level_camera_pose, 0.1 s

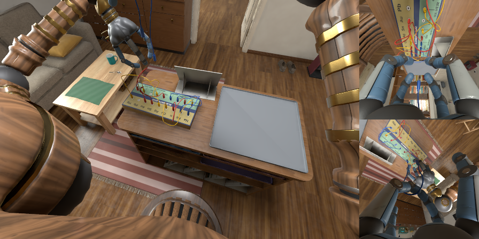R -130 153 579, -24 97 9, -90 -25 35, 0, tips 0 -7 164, 115 0 177, 0 7 165, -115 0 177. L -170 430 616, 49 86 -16, -37 37 86, 50, tips 0 35 179, 34 0 178, 0 -35 179, -35 0 179. Base. Camera 723, 0 83 55, 100 0 0
R467538395476597509410475535000t500500500i500500500m500500500r500500500 L458607404549586484463537586050t500500500i500500500m500500500r500500500 B500500500

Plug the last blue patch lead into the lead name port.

Rt500508494i501500500m500489492 L461605403551584484466537586042t500495500i496500500m500505500r506500500
